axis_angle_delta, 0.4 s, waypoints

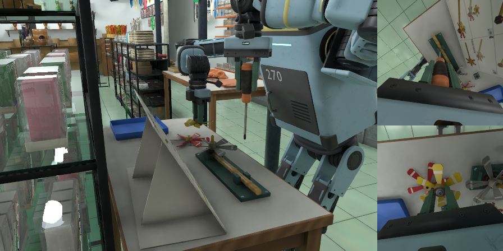R 367 -161 107, 1 1 -100, -13 99 1, 25. L 387 231 297, 1 1 -100, 72 -69 0, 29. Base. Camera 800 932 432, -32 -90 -29, -94 34 -2

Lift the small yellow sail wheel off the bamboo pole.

right position: -1.4 -14.4 -2.6; rotation: -0.81 -0.58 -0.07 0.4; gripper: 0.0
left position: 0.0 0.0 0.1; gripper: 0.0
base: 0.0 0.0 0.0
